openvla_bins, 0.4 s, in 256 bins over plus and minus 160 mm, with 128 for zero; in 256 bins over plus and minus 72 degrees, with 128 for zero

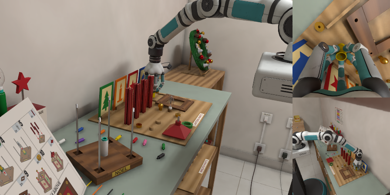R 35 -45 1508, -6 94 34, -40 28 -87, 24, tips 0 -21 146, 20 -6 147, 12 16 146, -12 16 147, -19 -6 147. Base. Camera 526, 6 -94 -34

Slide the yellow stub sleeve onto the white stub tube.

130 69 97 128 128 128 15 128 128 128 128 128 128 128 128 128 128 128 128 127 128 128 128 128 128
